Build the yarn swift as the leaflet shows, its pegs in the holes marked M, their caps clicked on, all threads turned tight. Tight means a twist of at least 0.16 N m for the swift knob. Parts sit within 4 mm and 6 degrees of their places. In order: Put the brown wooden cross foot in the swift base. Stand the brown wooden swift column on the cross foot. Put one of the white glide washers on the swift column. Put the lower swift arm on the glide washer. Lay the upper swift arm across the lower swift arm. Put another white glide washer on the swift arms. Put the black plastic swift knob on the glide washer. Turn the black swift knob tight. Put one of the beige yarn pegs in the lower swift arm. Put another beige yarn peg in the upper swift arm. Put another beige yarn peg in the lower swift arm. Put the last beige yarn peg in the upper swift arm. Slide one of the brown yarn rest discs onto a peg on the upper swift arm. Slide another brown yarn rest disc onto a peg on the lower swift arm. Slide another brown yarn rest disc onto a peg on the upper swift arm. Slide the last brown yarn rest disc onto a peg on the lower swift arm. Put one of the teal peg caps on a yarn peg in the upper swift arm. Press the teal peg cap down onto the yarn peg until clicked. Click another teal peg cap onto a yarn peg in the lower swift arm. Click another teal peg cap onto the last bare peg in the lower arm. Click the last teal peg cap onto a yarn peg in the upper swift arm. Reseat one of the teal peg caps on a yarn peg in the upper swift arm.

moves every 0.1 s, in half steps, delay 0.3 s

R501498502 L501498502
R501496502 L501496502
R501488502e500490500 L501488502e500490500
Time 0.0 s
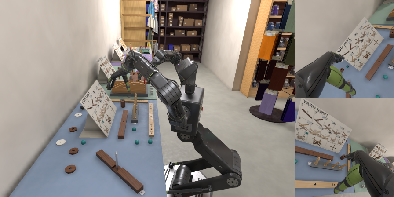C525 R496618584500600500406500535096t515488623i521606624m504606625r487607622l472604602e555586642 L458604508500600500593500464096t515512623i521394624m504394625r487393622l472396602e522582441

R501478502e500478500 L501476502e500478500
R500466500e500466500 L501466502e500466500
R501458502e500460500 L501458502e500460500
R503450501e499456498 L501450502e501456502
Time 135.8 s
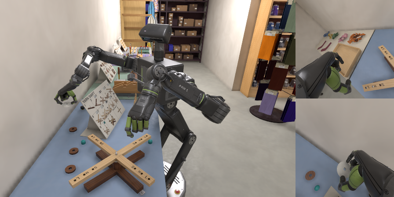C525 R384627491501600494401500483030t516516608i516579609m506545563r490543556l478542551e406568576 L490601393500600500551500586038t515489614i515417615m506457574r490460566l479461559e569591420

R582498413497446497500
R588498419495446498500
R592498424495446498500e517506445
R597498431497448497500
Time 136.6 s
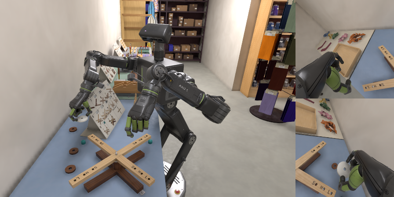C525 R421627454510599495444501417030t516516608i516579609m506545563r490543556l478542551e412572552 L490601393500600500551500586038t515489614i515417615m506457574r490460566l479461559e569590420

R592506443497448497500
R581520451495454498500
R567540460496462499500
R546574474497478499500
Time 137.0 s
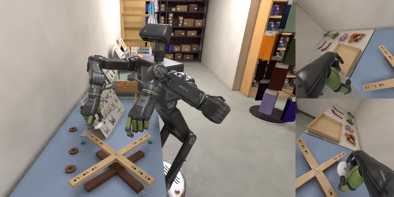C525 R443628440513599498481501402030t516516608i516579609m506545563r490543556l478542551e419577539 L490601393500600500551500586038t515489614i515417615m506457574r490460566l479461559e569590420

R526600485e523570473
R511604496e514578487
R503590503e512570492
R501568504
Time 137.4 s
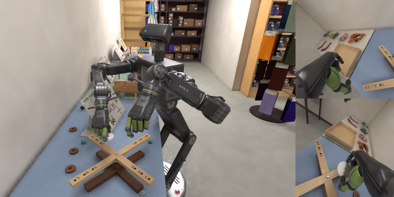C525 R454643433515599500499500400030t516516608i516579609m506545563r490543556l478542551e425589531 L490601393500600500551500586038t515489614i515417615m506457574r490460566l479461559e568590420

R501548504
R501524504e508524497
hold
R499498503
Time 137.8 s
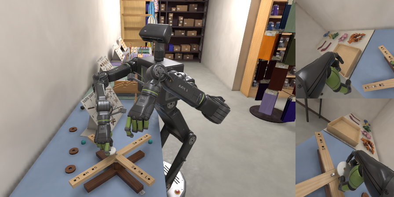C525 R454659433515599499499499400030t516516608i516579609m506545563r490543556l478542551e426600530 L490601393500600500551500586038t515489614i515417615m506457574r490460566l479461559e568591420

hold
hold
hold
hold
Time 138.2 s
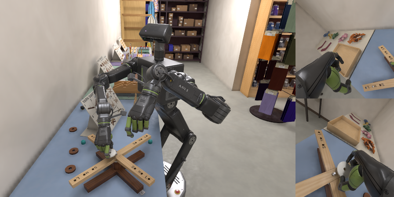C525 R454660432515599499499499400030t516516608i516579609m506545563r490543556l478542551e427602531 L490601393500600500551500586038t515489614i515417615m506457574r490460566l479461559e569590420

R500496506 L499496504
hold
L499496504
hold
R501498504
hold
R505498509
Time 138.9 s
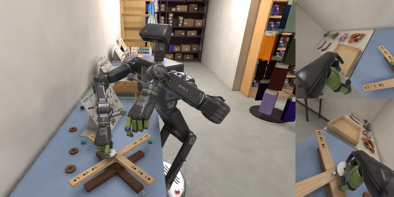C525 R454660433515599499499499400030t516516608i516579609m506545563r490543556l478542551e426602531 L490601393500600500551500586038t515489614i515417615m506457574r490460566l479461559e568590420

R514500516499500503500e497506503
R522500520499498504500e498516507
R524500521499500504500e498516507
R522498520499500504500
R519500519499500504500
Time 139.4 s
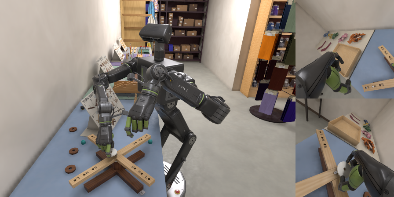C525 R457661435513599499499499400030t516516608i516579609m506545563r490543556l478542551e425603532 L490601393500600500551500586038t515489614i515417615m506457574r490460566l479461559e568591420

R513498514
hold
hold
hold
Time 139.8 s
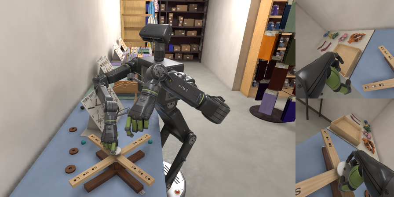C525 R460661438510599498499498400030t516516608i516579609m506545563r490543556l478542551e424604533 L490601393500600500551500586038t515489614i515417615m506457574r490460566l479461559e568591420

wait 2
R503500501498500501500
R503502501
R503504503
R501506502
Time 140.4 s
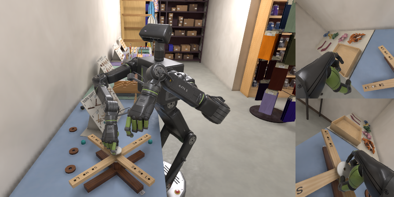C525 R460661438510599498499498400030t516516608i516579609m506545563r490543556l478542551e424604533 L490601393500600500551500586038t515489614i515417615m506457574r490460566l479461559e568591420

R501508502
R501506504
R501506504
R501508504
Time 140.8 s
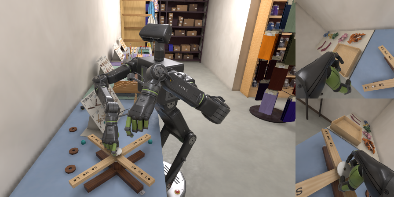C525 R461663438510599498499498400030t516516608i516579609m506545563r490543556l478542551e425605533 L490601393500600500551500586038t515489614i515417615m506457574r490460566l479461559e568591420

R501508502
R501508502
R501508502
R501498504
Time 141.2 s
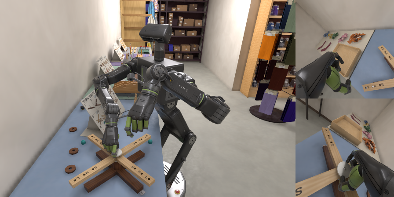C525 R461665438510599498499498400030t516516608i516579609m506545563r490543556l478542551e425606533 L490601393500600500551500586038t515489614i515417615m506457574r490460566l479461559e568591420

hold
R499498503
hold
hold
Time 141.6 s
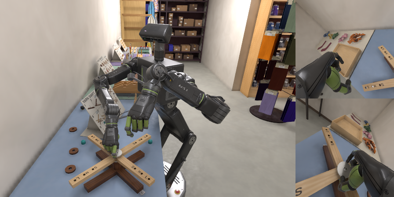C525 R461665438510599498499498400031t516516608i516578609m506545563r490543556l478542551e425606533 L490601393500600500551500586038t515489614i515417615m506457574r490460566l479461559e568591420

hold
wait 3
R499498503502500499500
hold
R499500504
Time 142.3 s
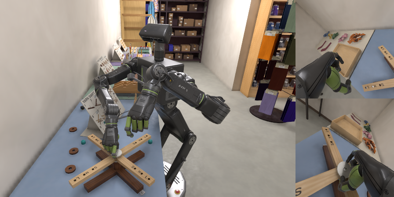C525 R461665438510599498499498400031t516516608i516578609m506545563r490543556l478542551e425606533 L490601393500600500551500586038t515489614i515417615m506457574r490460566l479461559e568591420

Re503512501
R501502504
R501504502e507520502
R501504502e508518499
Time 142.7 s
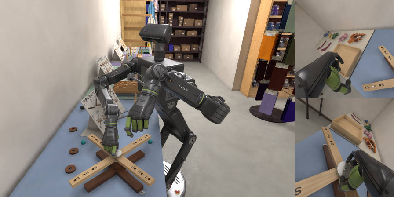C525 R460665438510599499499499400031t516516608i516578609m506545563r490543556l478542551e425607533 L490601393500600500551500586038t515489614i515417615m506457574r490460566l479461559e568591420

hold
hold
Rt500509498
R501494502t500505499i501495499
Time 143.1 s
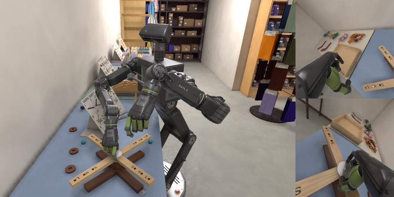C525 R460667438510599499499499400031t516516608i516578609m506545563r490543556l478542551e426610534 L490601393500600500551500586038t515489614i515417615m506457574r490460566l479461559e568590420

R501492502t500500501i500500501
Rt499498502i499502504
Rt499497505i499504506
Rm500500502r500499501l500499501
Rt500497503i500502502m500499505r500500503
R501492504t500498502i500501501m500498507r500499504l501498505
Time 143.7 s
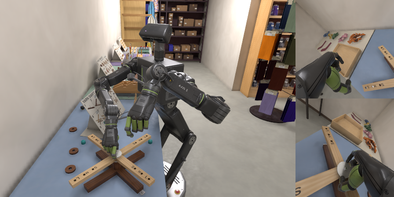C525 R460666438510599499499499400032t515515609i515580611m506545563r490543556l478542551e426610534 L490601393500600500551500586038t515489614i515417615m506457574r490460566l479461559e568590420

R501472504t500498501m500499507r500498507l501499503
R501450504m500500506l501499506
R499446504r500499504
R501454504r500500502l501499504
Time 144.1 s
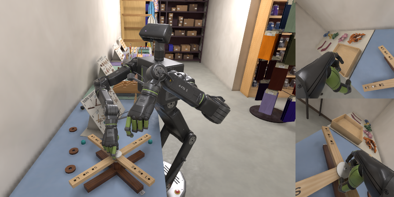C525 R460665438510599499499499400036t515511614i515583615m506543569r490542560l478540554e425608534 L490601393500600500551500586038t515489614i515417615m506457574r490460566l479461559e568590420

R501472504r500500502l500500502
hold
hold
hold
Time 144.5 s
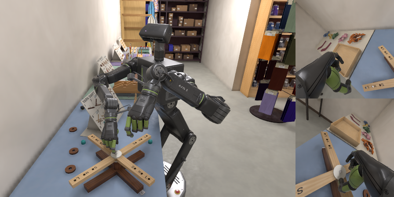C525 R460655438510599499499499400038t515511614i515583615m506543574r490540565l479539559e424603534 L490601393500600500551500586038t515489614i515417615m506457574r490460566l479461559e568590420

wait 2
Rt501498502i500503503
Rt502492508i500510508
Rt501484510i500518509
Rt496482507i501518505
Rt500487502
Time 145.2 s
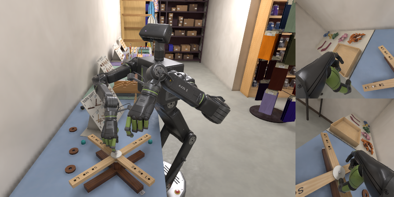C525 R460655438510599499499499400043t516508617i515588619m506543574r490540566l478539559e424603534 L490601393500600500551500586038t515489614i515417615m506457574r490460566l479461559e568590420

Rt500493499
hold
hold
Rt500499500
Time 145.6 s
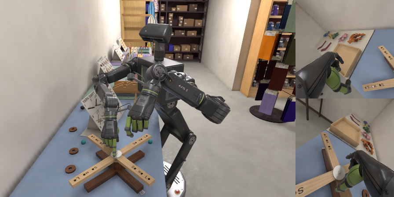C525 R460655438510599499499499400069t515489623i516604624m506543574r490540566l478539559e424603534 L490601393500600500551500586038t515489614i515417615m506457574r490460566l479461559e568590420

hold
Re500476494
Re499450490
R501496502e501444491
Re504446488 Le501500502
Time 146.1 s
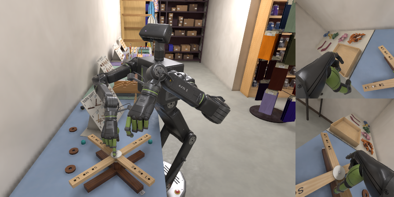C525 R460655438510599499499499400071t515488623i516604624m506543574r490540566l478539559e424601533 L490601393500600500551500586038t515489614i515417615m506457574r490460566l479461559e568591420

Re507452489
hold
hold
hold
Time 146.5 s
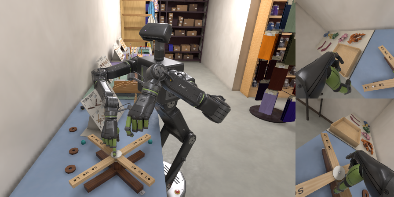C525 R460655438510599499499499400071t515488623i516604624m506543574r490540566l478539559e424590531 L490601393500600500551500586038t515489614i515417615m506457574r490460566l479461559e568591420

R498470505t500503501i500497501e497502503
R499438504t500511501i500488501e493504511
R499408504t500511501e494494506
R498392507t500513500i500489500
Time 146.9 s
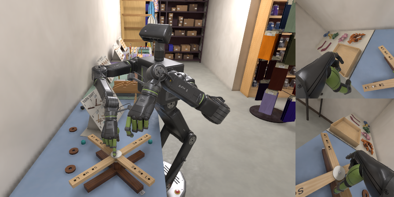C525 R460654438510599499499499400071t515488623i516604624m506543574r490540566l478539559e424589532 L490601393500600500551500586038t515489614i515417615m506457574r490460566l479461559e568591420

R489384512t499511500i499490500
R477386519500502500500t499512500i499490500
R457408529500514500500t500510500i500490500r500500499l501500499
R437436543501528502500t500504500i500498500r500500501l501500500
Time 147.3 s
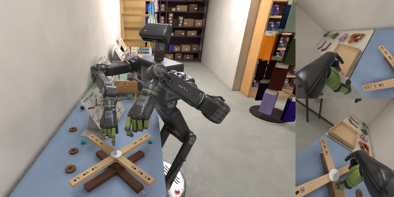C525 R459634439510599499499499400050t515502624i516590626m506543574r490540566l478539559e422583534 L490601393500600500551500586038t515489614i515417615m506457574r490460566l479461559e568590420

R420464555503540501500t501508499i501491499r500500499
R407482562503546501500t500501500i500501500r500500501
R401494564503548501500t500499500
R397498565501546502500
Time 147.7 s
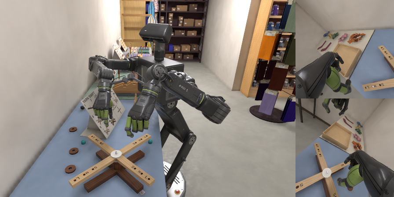C525 R449617445509600497484499401035t515512624i515580626m506543574r490540566l479539559e416573544 L490601393500600500551500586038t515489614i515417615m506457574r490460566l479461559e568590420

R398498567501546502500
R396498567503546501500
R399496569503544501500
R402498572503544501500
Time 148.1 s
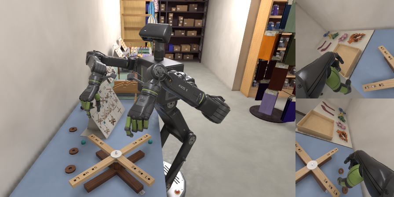C525 R427616459507600495451499413034t515513624i515581626m506543574r490540566l479539559e409570558 L490601393500600500551500586038t515489614i515417615m506457574r490460566l479461559e568590420

R406498577503546501500
R410498582503548501500
R414498589503546503500
R422498592501546504500
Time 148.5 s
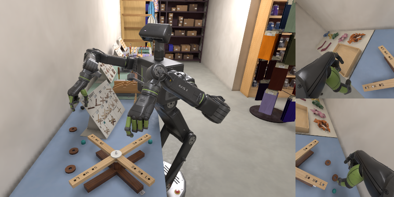C525 R405616473505600494425500434035t515512624i515581626m506543574r490540566l479539559e406569571 L490601393500600500551500586038t515489614i515417615m506457574r490460566l479461559e569590420

R428498599501546502500
R435498605503546501500
R440498609504546501500
R449498611504546499500e506496559
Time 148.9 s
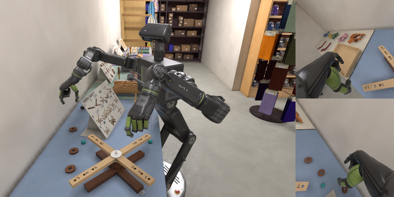C525 R387616492501600494407499464035t515512624i515581626m506543574r490540566l479539559e404569584 L490601393500600500551500586038t515489614i515417615m506457574r490460566l479461559e569590420

R457498614502544499500e509496563
R464498618502544499500e512494566
R471498620502542499500e515498567
R476498622502540499500e517504568
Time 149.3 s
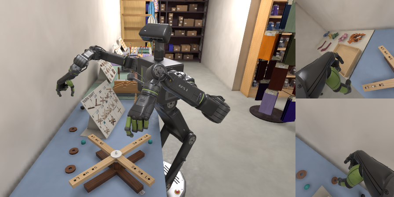C525 R374616516500600496400500498035t515512624i515581626m506543574r490540567l479539559e405569598 L490601393500600500551500586038t515489614i515417615m506457574r490460566l479461559e568591420

R483500622504540499500
R487498623504540499500
R487498623502538499500
R487498623502538499500
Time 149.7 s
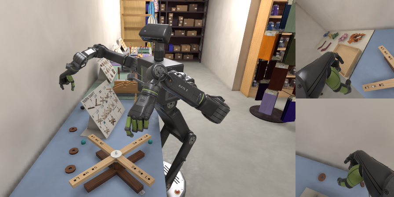C525 R368616541499600497404500529035t515512624i515581626m506543574r490540567l479539559e409570613 L490600394500600500551500586038t515489614i515417615m506457574r490460566l479461559e568591420

R489500622501538497500
R489500622501540497500
R488504620504542499500
R487514616504546499500
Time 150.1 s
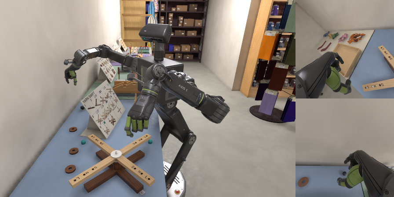C525 R365616568499600498416500555035t515512624i515581626m506543574r490540567l479539559e415575628 L490600394500600500551500586038t515489614i515417615m506457574r490460566l479461559e568591420

R490532605504544499500
R492548594502540499500
R493572578502524499500
R494596561
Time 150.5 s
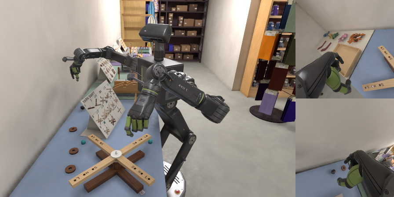C525 R362618593500600499439501579035t515512624i515581626m506543574r490540567l479539559e421580637 L490600394500600500551500586038t515489614i515417615m506457574r490460566l479461559e568591420

R497610539
R500616519
R502618506
R502614499
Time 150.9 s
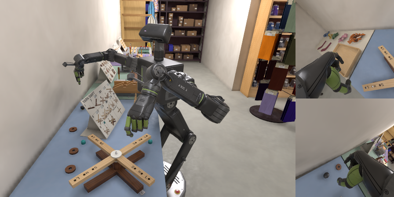C525 R361636609501600500451500587035t515512624i515581626m506543574r490540567l479539559e426586643 L490600394500600500551500586038t515489614i515417615m506457574r490460566l479461559e568591420

R502604499e478510480
R502588499e478506478
R503566501
R503546501
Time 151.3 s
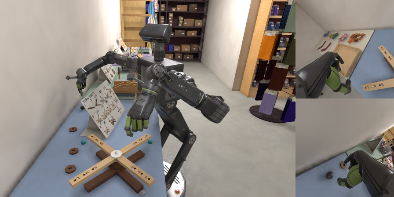C525 R361662610501600501450500587035t515512624i515581626m506543574r490540567l479539559e423589640 L490600394500600500551500586038t515489614i515417615m506457574r490460566l479461559e568591420

R502522499
hold
R503498501
hold
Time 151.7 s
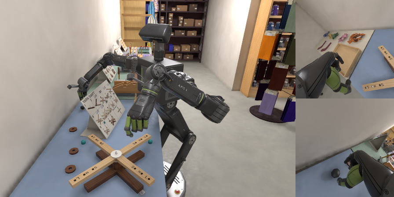C525 R361675610501600501450500587035t515512624i515581626m506543574r490540567l479539559e420590636 L490600394500600500551500586038t515489614i515417615m506457574r490460566l479461559e568591420

hold
hold
R502498499
hold
hold
R502498499
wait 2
R503518501
R504538501499502503500
R504546499
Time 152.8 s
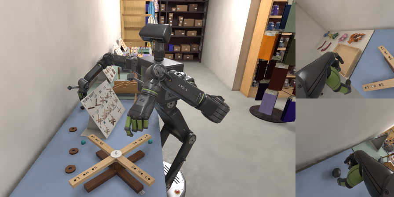C525 R361676610501600501450500587035t515512624i515581626m506543574r490540567l479539559e420591636 L490600394500600500551500586038t515489614i515417615m506457574r490460566l479461559e568591420

R502544499
R502536499
R503524501
R503510501
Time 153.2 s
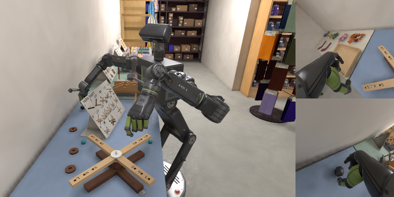C525 R361684610500600500451500587035t515512624i515581626m506543574r490540567l479539559e417593633 L490600394500600500551500586038t515489614i515417615m506457574r490460566l479461559e568591420

hold
hold
R500498500t500505500i500495500
hold
